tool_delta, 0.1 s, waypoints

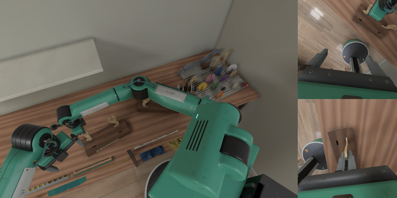R -408 831 332, 1 100 0, -52 1 85, 5. L -337 614 147, 1 100 0, 62 0 78, 110. Base. Camera 994, -3 83 55, 100 4 0

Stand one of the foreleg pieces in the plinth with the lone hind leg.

R500500507499501500495 L500501500501501500500 B500500501
